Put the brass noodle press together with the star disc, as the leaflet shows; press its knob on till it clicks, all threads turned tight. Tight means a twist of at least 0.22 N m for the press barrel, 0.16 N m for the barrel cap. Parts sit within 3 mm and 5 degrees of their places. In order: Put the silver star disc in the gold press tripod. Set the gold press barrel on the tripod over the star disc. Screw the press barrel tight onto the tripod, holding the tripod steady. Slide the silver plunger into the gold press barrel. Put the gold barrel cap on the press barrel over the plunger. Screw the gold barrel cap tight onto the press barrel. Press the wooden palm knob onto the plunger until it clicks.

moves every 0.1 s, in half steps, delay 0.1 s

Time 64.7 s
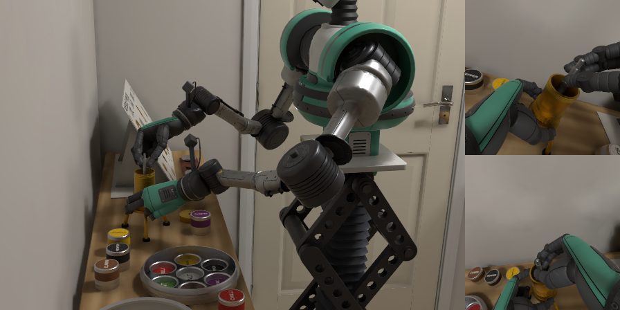C518 R452615600483573433402497521005t516537624i525556625m507556625r490543556l478542551e530618690 L451642596461558571586495551061t515488625i524415626m506410626r490457556l478459551e539590509

Rt500498500i500502500m500503500
Rt500495500i500506500m500507500r500499501l500499501
Rt499493500i500509500m500509500r500499502l500499504
Rm500506500r500498506l500499503
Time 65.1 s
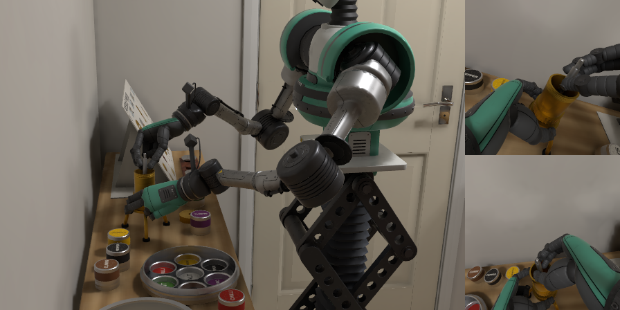C518 R452616600483573434402497521011t516533624i524559625m507560625r490543556l478541551e531618690 L451642596461558571586495551061t515488625i524415626m506410626r490457556l478459551e539590509

Rr500499504l501499506
Rt500499500i500499500m500499500r500497504
R500490500504498500500t500495500i500504500m500505500r500498504l501499504
R500474498512494499500t500489500i500510500m500510500
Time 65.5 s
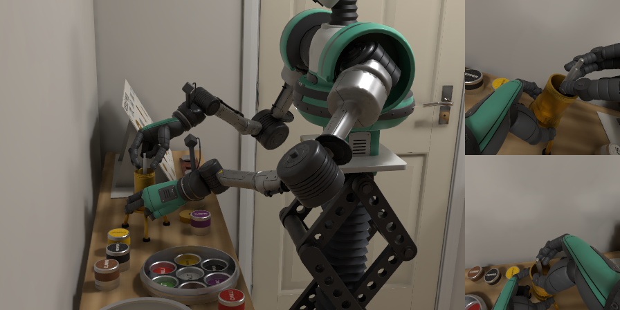C518 R452616600483573433402497521023t515528624i524566625m507566625r490541562l479540558e531618690 L451642596461558571586495551061t515488625i524415626m506410626r490457556l478459551e539590509

R508450504520490499500t500485500i500515500m500515500
R521430511526486499500t500483500i500517500m500517500r500501501
R542450526528484498500t500487500i500513500m500513500r500501501
R560496541530484500500r500501501
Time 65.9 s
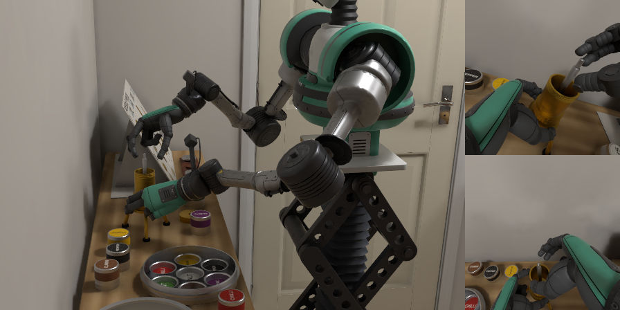C518 R454607601488581442401495515054t515513625i524581626m507582625r490539565l479539559e523614688 L451642596461558571586495551061t515488625i524415626m506410626r490457556l478459551e539590509

R571542548530484498500e524494561
R569566546530484498500
R558582539530484498500
R550590533530484498500
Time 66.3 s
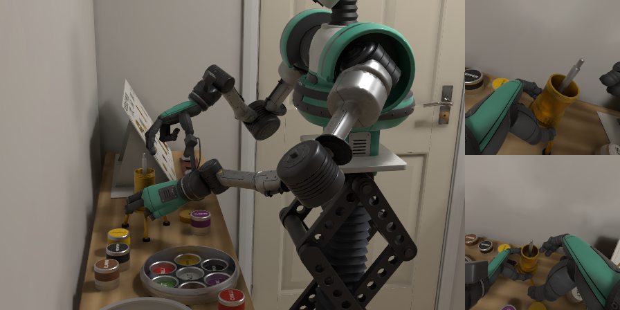C518 R467613611493591459400494503068t515505624i524589626m507589625r490540566l479539559e526612698 L451642596461558571586495551061t515488625i524415626m506410626r490457556l478459551e539590509

R544594526530484498500
R535598520530484498500
R523594513530484498500
R512582505530484498500
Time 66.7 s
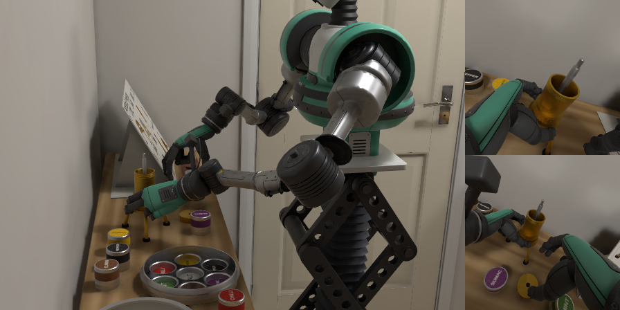C518 R476632617498598479401496490069t515505624i524589626m507589625r490540566l479539559e532612706 L452642596461558571586495551061t515488625i524415626m506410626r490457556l478459551e539590509

R506562500526486501500e487500489
R502540498522488501500
R500520498514492499500
hold
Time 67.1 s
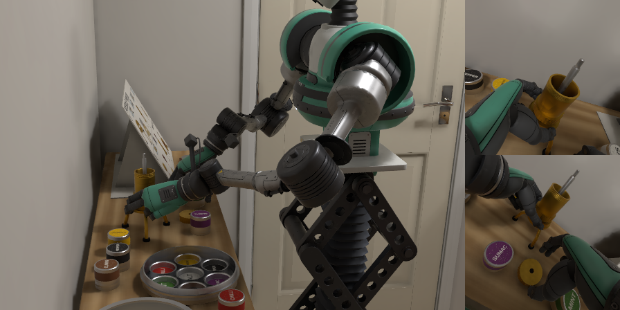C518 R478646618499600497402499480069t515505624i524589626m507589625r490540566l479539559e531612705 L451642596461558571586495551061t515488625i524415626m506410626r490457556l478459551e539590509

R500500500502498500500
hold
hold
R500506500
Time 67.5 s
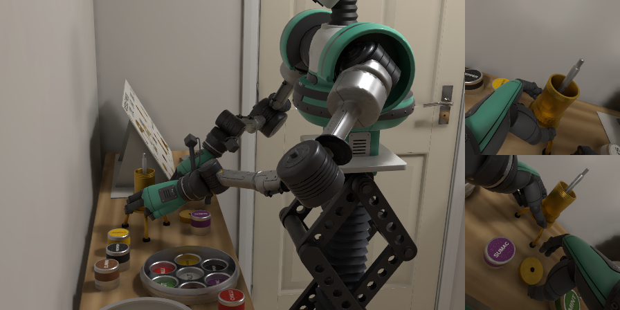C518 R478647618500600500403500478069t515505624i524589626m507589625r490540566l479539559e530612704 L451642596461558571586495551061t515488625i524415626m506410626r490457556l478459551e539590509

R498516498
R498524498
R498528498
R500530500
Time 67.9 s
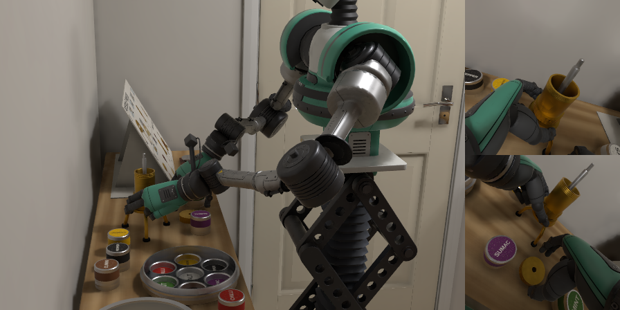C518 R477650618500600500403500478069t515505624i524589626m507589625r490540566l479539559e531613703 L451642596461558571586495551061t515488625i524415626m506410626r490457556l478459551e539590509

R500526500m500499500
R500518502t500505500i500496500m500495500
R500510500
R500504500i500496500m500495500
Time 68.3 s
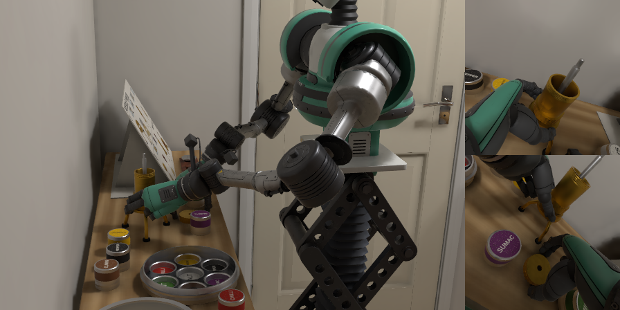C518 R477655618500600500403500478066t515506625i524588626m507587625r490540566l479539559e532613703 L451642596461558571586495551061t515488625i524415626m506410626r490457556l478459551e539590509

Rt500504500i500495500m500495500
Rt500504500m500495500
R500500502500498500500t500504500i500495500m500495500
Rt500499500i500495500m499500500
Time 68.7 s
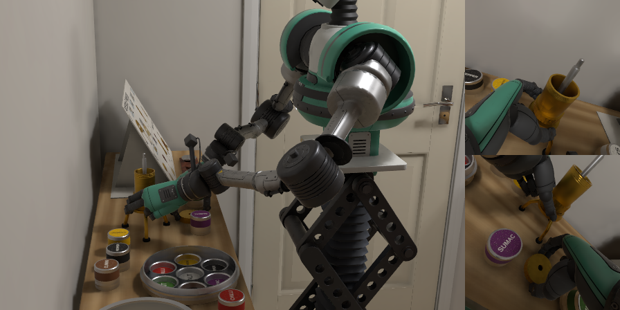C518 R477656618500600500403500478055t515511625i524582626m507581625r490540566l479539559e532613704 L451642596461558571586495551061t515488625i524415626m506410626r490457556l478459551e539590509

R502500500500498500500t500506500i499497500m499497500
R502500500500498500500t501516498i499495499m500493498r500500498l500500498
Rt502525496i499491498m500489497r500500497
R500498500500498500500i499490498l501500497
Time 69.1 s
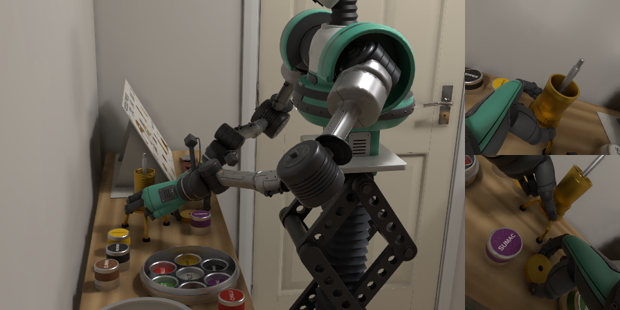C518 R477656618500600500403500476053t515512625i524580626m506580625r490540565l479539559e532613704 L451642596461558571586495551061t515488625i524415626m506410626r490457556l478459551e539590509

R500496500t501524496i499487499m500487497r500500497
R498490500500494500500r500500497l501501497
R500484500500490500500r500500497
R500476500500484500500r500500497l500500498
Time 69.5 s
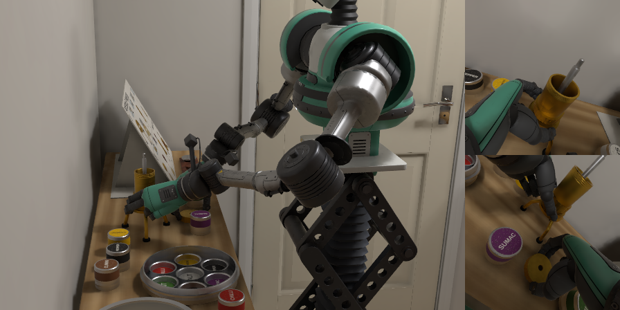C518 R477655618500600501403500474051t515513624i524579625m506580625r490540561l479539556e532613704 L451642596461558571586495551061t515488625i524415626m506410626r490457556l478459551e539590509

R500470500500478500500r500501497l500500498
R500472500500480500500
hold
Rr499501499l500501499
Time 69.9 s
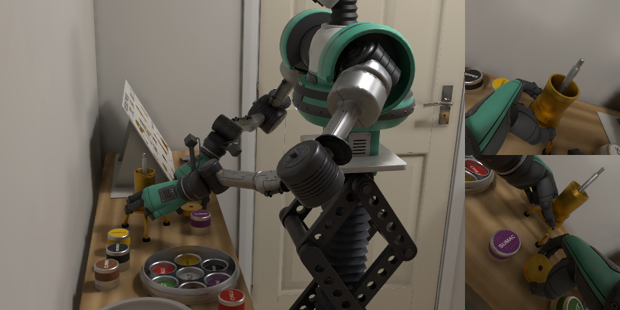C518 R477650618500600501408500462051t515513624i524579626m506579625r491541558l479540553e530610707 L451642596461558571586495551061t515488625i524415626m506410626r490457556l478459551e539590509

R500498500
hold
R500490500500494500500r500501499l500501499
R500478500500484500500
R498456500500474500500
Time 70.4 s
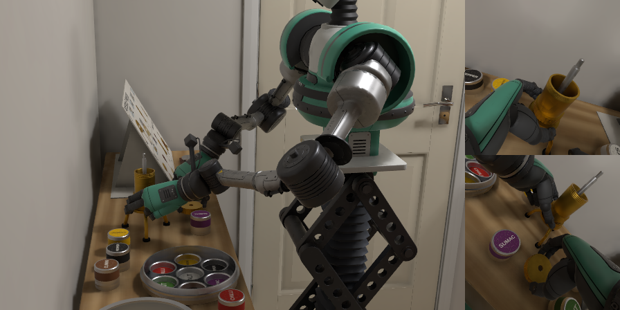C518 R477649618500600501409500460051t515513624i524579626m506579625r490542557l478541552e530609708 L451642596461558571586495551061t515488625i524415626m506410626r490457556l478459551e539590509

R498432498500468500500
R494414494498466500500e459462516
R487408491498464500500
R479408485500464500500
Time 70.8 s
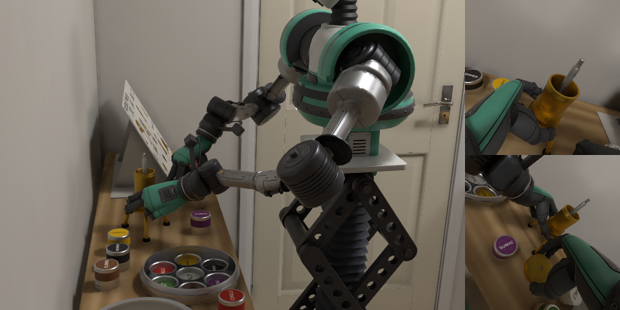C518 R477637618500600500419500442051t515513624i524579626m506579625r490542556l478542551e524604711 L451642596461558571586495551061t515488625i524415626m506410626r490457556l478459551e539590509

R473410482500462500500
R469412476500462498500
R462416470500464498500
R456420466500464500500
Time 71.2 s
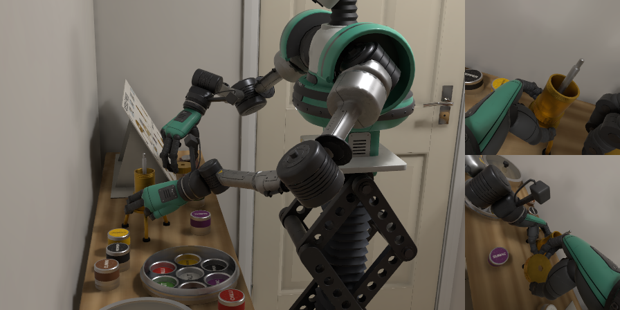C518 R472619614500600500437500422051t515513624i524579626m506579625r490542556l478542551e513597709 L451642596461558571586495551061t515488625i524415626m506410626r490457556l478459551e539590509

R452426463500464500500
R446434459498464500500
R441442455498464500500
R446466459498464500500
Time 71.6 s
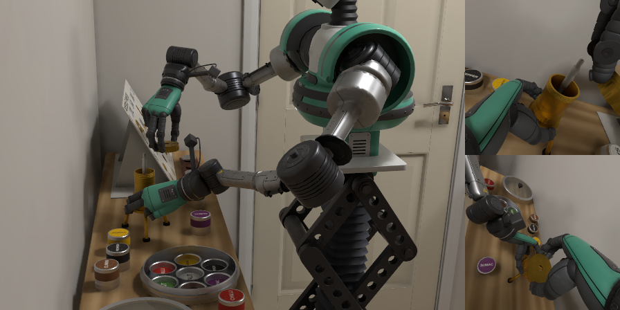C518 R462604606500600500459500409051t515513624i524579626m506579625r490542556l478542551e502590698 L451642596461558571586495551061t515488625i524415626m506410626r490457556l478459551e539590509

R454492465500464500500
R471514478500466500500
R485518491500472502500
R498516500498456502500t503525495r500501499
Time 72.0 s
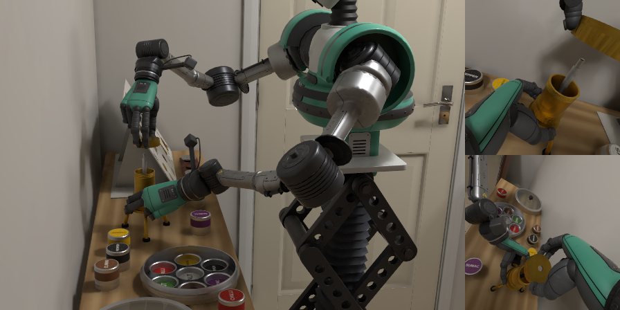C518 R453601599501600500484500401051t515513624i524579626m506579625r490542556l478542551e495586687 L451642596461558571586495551061t515488625i524415626m506410626r490457556l478459551e539590509

R502508502500428502500
R502502500500406500500
R500500498500398500500
R502502498500396500500e472438427
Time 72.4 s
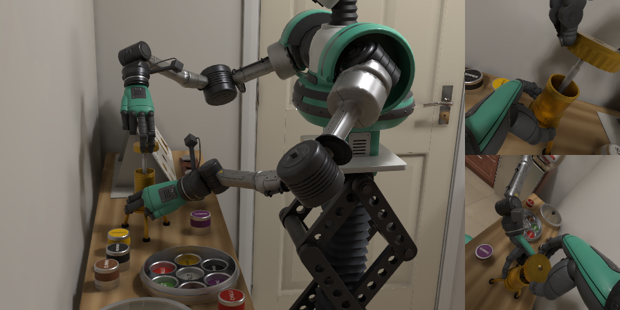C518 R452603599500600500529500404051t516513624i524579626m506579625r490543556l478542551e492583680 L451642596461558571586495551061t515488625i524415626m506410626r490457556l478459551e539590509

R502502500500396500500t501524496i498488498e472412429
R500500502498424500500e481426447
R498496502498464500500
hold
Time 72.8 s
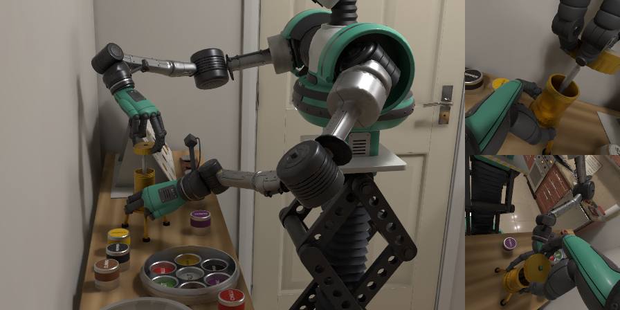C518 R452604599500600500582500443051t516513624i524579625m506579625r490543556l478542551e487569667 L451642596461558571586495551061t515488625i524415626m506410626r490457556l478459551e539590509

hold
R500502502500500502500
R496508500500500508500
R494516500499500512500
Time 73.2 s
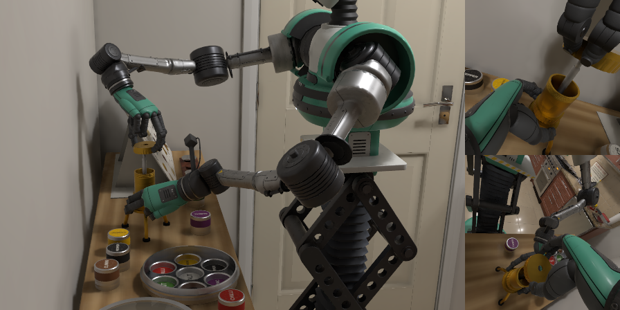C518 R452604599500600499585500447051t516513624i524579625m506579625r490543556l478542551e487568666 L451642596461558571586495551061t515488625i524415626m506410626r490457556l478459551e539590509

R496522500499500510500
R498526500t500525496m500489498
R500526500
R500522500
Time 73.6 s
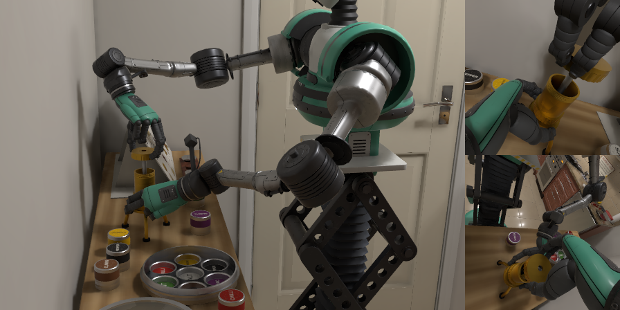C518 R451608599494600499585505447051t516513624i524579625m506579625r490543556l478542551e487570668 L451642596461558571586495551061t515488625i524415626m506410626r490457556l478459551e539590509

R500518500
R500518502
R500522500
R500524500
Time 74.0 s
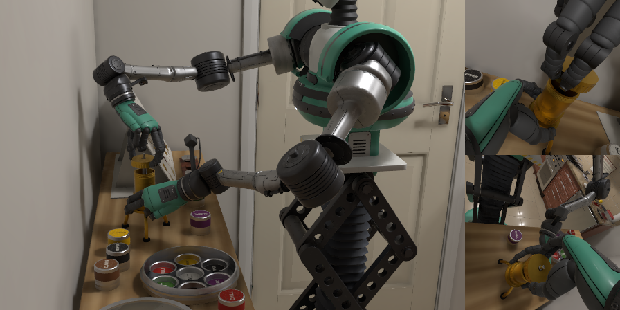C518 R451613599494600499585505447051t515513625i524579625m506579625r490543556l478542551e488572668 L451642596461558571586495551061t515488625i524415626m506410626r490457556l478459551e539590509

R500522500
R502516500
R502510500
R500508502
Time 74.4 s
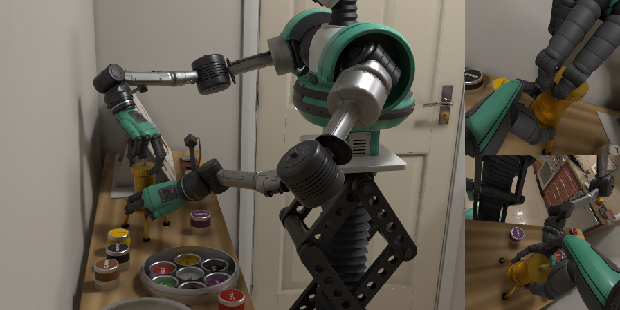C518 R451617599494600499585504447051t515513625i524579625m506580625r490543556l478542551e489574667 L451642596461558571586495551061t515488625i524415626m506410626r490457556l478459551e539590509

hold
hold
hold
Rt501518497i499491499m500491498
R498502500t500506500i500497500m500497500
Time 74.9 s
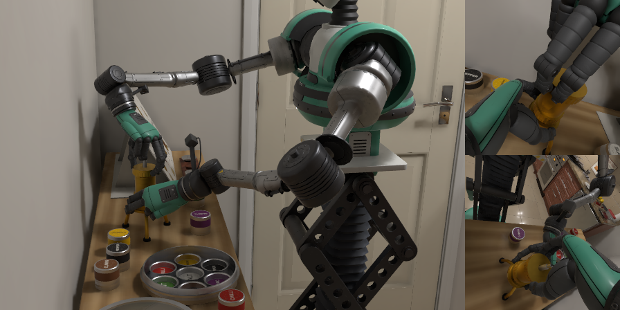C518 R451618599494600499585504447052t516513625i524580625m506580625r490543556l478542551e489574668 L452642596461558571586495551061t515488625i524415626m506410626r490457556l478459551e539590510

R498500498t500499500i500501500m500501500
R498498498500500500500t500507500i499497500m500497500r500497510l501497508
R496500500502500494500t500519497i499491499m500492498r500497508l501498507
R496502502501500488500t501529494i498486498m500486497r500499503l500499503
R498502500501500490500t501531493i498483498m500484496r500500497l500500498
Ri498483497l501501498
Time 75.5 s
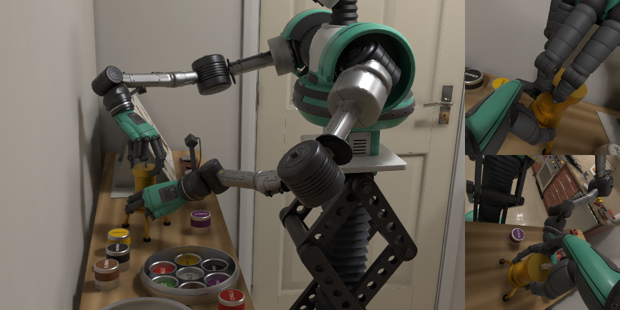C518 R451618599498600499585501447051t515514624i524581626m506581626r490540563l479539557e489573665 L452642596461558571586495551061t515488625i524415626m506411626r490457556l478459551e539590509

R500500502r500500497l501501498
Rt502529493r500501497l501501498
R498500502500506498500 Lt501485499i500505500m500507499r500500501
R498502502500542498500t503530493l500500498e501514550 Lt501476496i500510499m500512498
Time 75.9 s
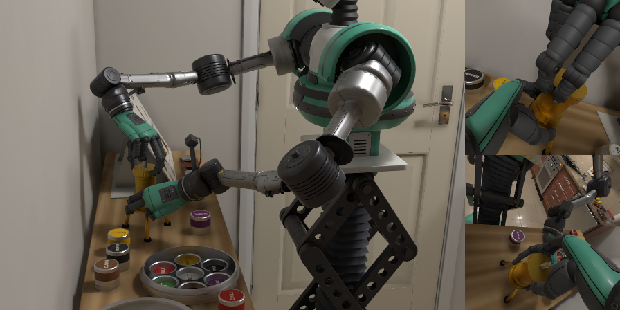C518 R451618599499600500585501447051t514515624i525581625m506581626r490541559l479540554e489573664 L452642596461558571586495551061t515489624i524416626m506411625r490457556l478459551e539590509

R498502502500582500500t504529493m500483495r499501498l500500498 Lt502471495i499512499m500514498
R498502506498606500500 Lt502469494i499513499m500515498
R498502506498612498500 Li499513499m500516498r500499499
R498504504498612498500m499483496r500502499l500501499
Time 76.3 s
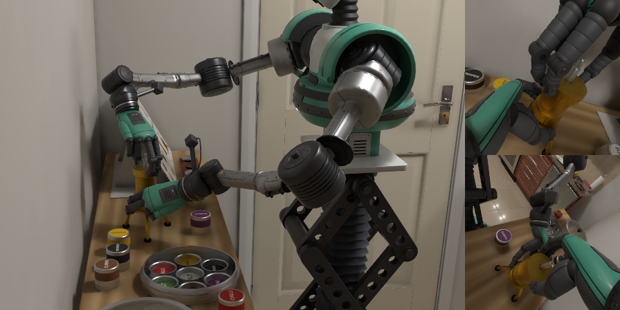C518 R451618599499600501552501414051t515515624i525581625m507581625r490542556l479541552e490578679 L452642596461558571586495551059t515488624i524417626m506412625r490457556l478459551e539590509

R500506502498612498500
R500506502498612500500
R500506502498610500500
R500504502498610500500
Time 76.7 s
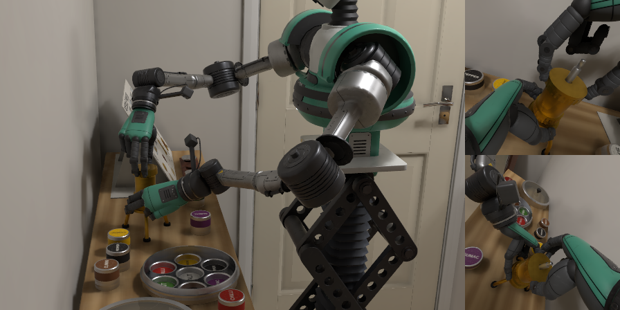C518 R451618599500600501476501403051t515515624i525581625m506581625r490543556l478542551e495582695 L452642596461558571586495551059t515488624i525416626m506411625r490457556l478459551e539590509

R500504504498610500500
R502504502500612500500e496516464
R502504502500612500500
R502504502500612500500
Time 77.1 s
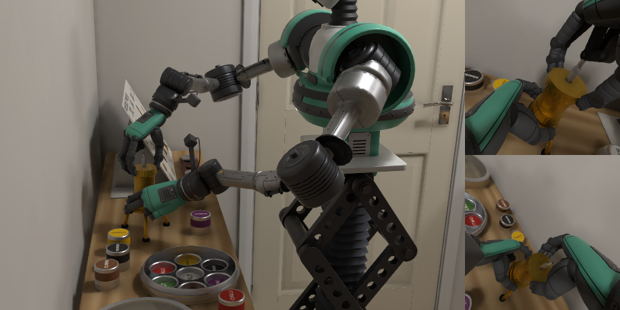C518 R451618599500600500416500446051t516515624i525581625m506581625r490543556l478542551e496585693 L451642596461558571586495551059t515487624i525416626m506411625r490457556l478459551e539590509

R502504502500612502500
R504504502502612500500e492508402
R504504504502610500500e483476407 Lt503471494i498515498m499518497
R506504502502608500500e463418420
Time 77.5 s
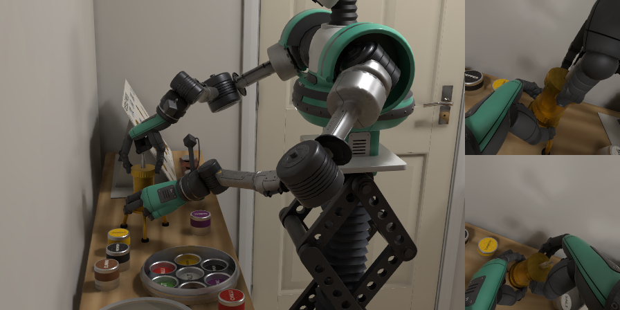C518 R451618599501600499402501521051t517515624i525581625m506580625r490543556l478542551e495588676 L451642595461558571586495551059t515487624i525415626m506410625r490457556l478459551e539590509

R504504504502608500500e456370424
R502504506502610500500e471370422
R502502506502610500500t500529493i497482497m501485496e493398414
R502502504502612500500e509430409
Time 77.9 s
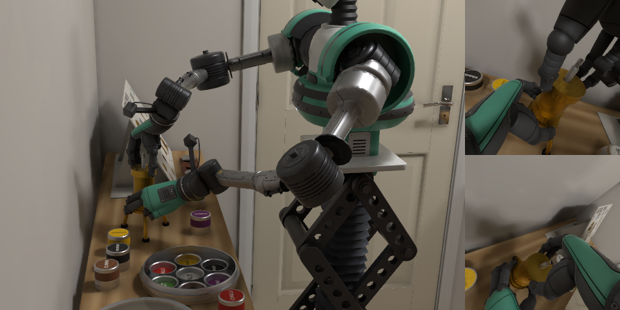C518 R451619599500600499443501582051t517514624i525580625m505579625r490543556l478542551e488567660 L451642596461558571586495551059t515487624i524416625m506411625r490457556l478459551e539590509

R502502504502608498500t499525496i498487499m500489498e519454417
R502500504502572498500t500510499i500496499m500496499
R502500502500530500500t502500500i500501500m499500500
R502500502500506500500t503500500i500502500m500501500e502494494
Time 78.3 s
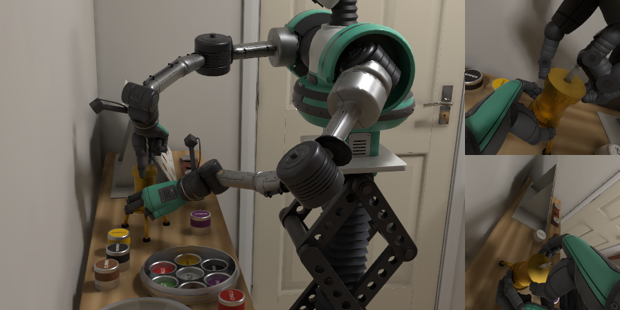C518 R451619599500600500508500600052t515512624i524579625m506579625r490543556l478542551e490557645 L451642596461558571586495551059t516487625i524416625m506411625r490457556l478459551e539591509

R500498502500496500500t502499500i500502500m500502500
R500498500502462500500t501499500i500503500m500503500e493492522
R500500500500422500500t500496500i500505500m500505500r500499501l500500501e481498551
R500498500500396500500t499495500m500505500r500498504l500499503
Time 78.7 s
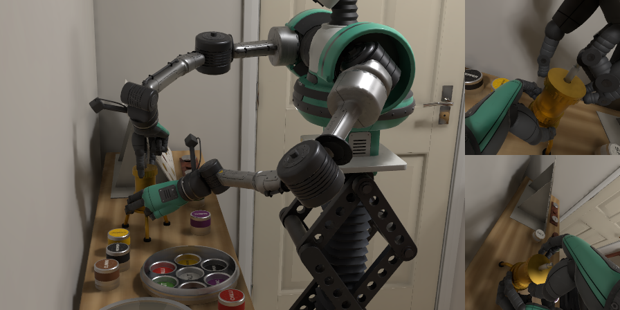C518 R452619599500600500501500600057t517510624i525582625m506582625r490543556l478542551e490556646 L452642596461558571586495551059t516487625i524416625m506411625r490457556l478459551e539590509

R500498502500390500500t499497500i499502500
R500498500500390500500t499500500r500499506l501498505
R500500498500392500500t499501500l500500503
R500500498500392500500r500500502l500500503 L500500498500500500500
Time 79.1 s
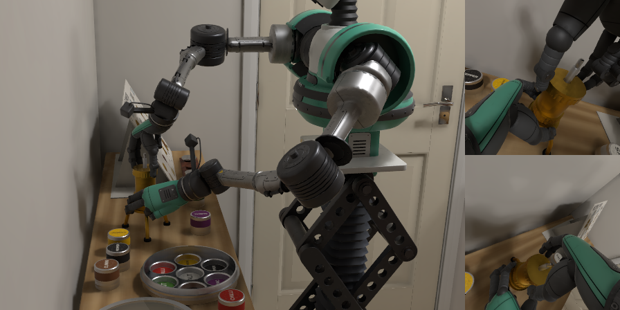C518 R451618599500600500432500574065t516506624i524586625m506586625r490541560l478540555e486552661 L452642596461558571586495551059t516488625i524416625m506412625r490457556l478459551e539591509

R500500500500390500500r500500502l500500502
R500498502500390500500r500500502e508482598 Lt501470494m501516498
R500498502498392500500
R500500500498392500500m501500500r500500502l501500501e517490583
